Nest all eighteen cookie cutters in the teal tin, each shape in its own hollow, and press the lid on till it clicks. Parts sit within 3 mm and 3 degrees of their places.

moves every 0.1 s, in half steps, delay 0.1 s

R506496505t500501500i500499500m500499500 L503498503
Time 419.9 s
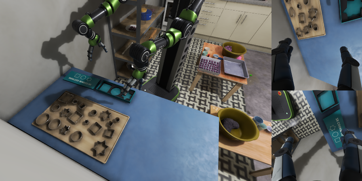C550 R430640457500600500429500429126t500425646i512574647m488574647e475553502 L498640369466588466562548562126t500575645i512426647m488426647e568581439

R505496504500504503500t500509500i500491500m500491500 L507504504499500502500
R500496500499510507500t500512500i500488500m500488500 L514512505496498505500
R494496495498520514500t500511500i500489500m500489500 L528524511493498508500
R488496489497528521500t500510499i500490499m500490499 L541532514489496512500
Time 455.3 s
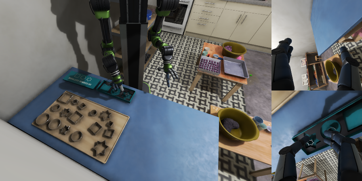C550 R468679401498600499434499576039t500471646i512527646m488527647e443656493 L570666413518532407494595531126t500575645i512426647m488426647e544644543

R362500475500532500500
R361500477500532500500
R361500477500532500500
R361498477500532500500
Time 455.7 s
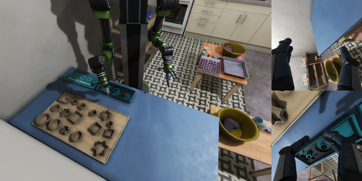C550 R445680397499600500449499586039t500471646i512527646m488527647e443656492 L570666413518532407494595531126t500575645i512426647m488426647e544644543

R362498475500532500500
R362500475500532500500
R359500475499530502500
R359500475499530502500
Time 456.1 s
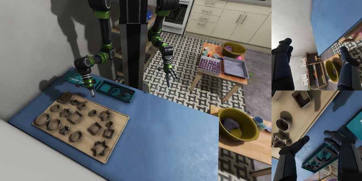C550 R420680391500600500467500594039t500471646i512527646m488527647e440656484 L570666413518532407494595531126t500575645i512426647m488426647e544644543

R361502477500530500500
R367508476500530500500
R387520480500524500500
R411532486499516502500
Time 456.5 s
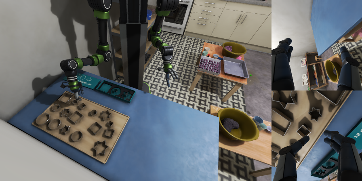C550 R401681387501600500481500598039t500471646i512527646m488527647e435654477 L570666413518532407494595531126t500575645i512426647m488426647e544644543

R446532492
R473526498
hold
hold
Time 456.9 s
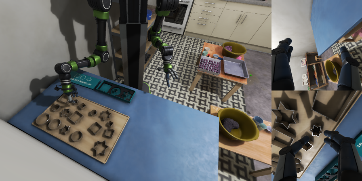C550 R391686385501600500486500599039t500471646i512527646m488527647e431653474 L570666413518532407494595531126t500575645i512426647m488426647e544644543

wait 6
R503498503
hold
R502498501
hold
hold
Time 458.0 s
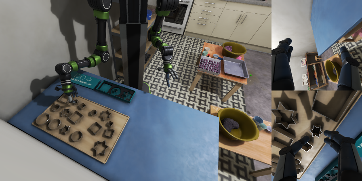C550 R391686385500600500486500599039t500471646i512527646m488527647e431653474 L570666413518532407494595531126t500575645i512426647m488426647e544644543

R500508500
R500518500
R500532500
R502536501
R500530503
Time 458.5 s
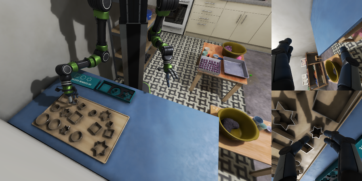C550 R391689385500600500486500599039t500471646i512527646m488527647e431653474 L570666413518532407494595531126t500575645i512426647m488426647e544644543

R500520503
hold
hold
R502500501
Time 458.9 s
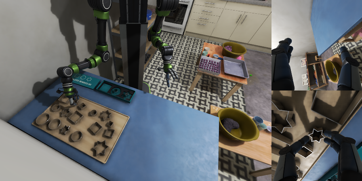C550 R391693385500600500486500599039t500471646i512527646m488527647e432654475 L570666413518532407494595531126t500575645i512426647m488426647e544644543

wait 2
Rt500505500i500496500m500495500
hold
Rt500505500m500495500
Rt500505500i500496501m500495500
